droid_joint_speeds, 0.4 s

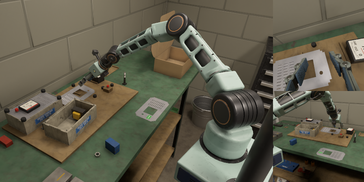R joints 29 64 37 75 123 -12 18, 815 -32 75, 67 15 -73, 22 -98 0, 63. Torso joints 398. Base. Camera -85 584 691, 55 -64 -53, -74 -67 5

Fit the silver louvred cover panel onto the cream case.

[-0.10, 0.07, -0.21, 0.00, -0.05, 0.20, 0.16, 0.54, 0.000, 0.000, 0.000, 0.000]
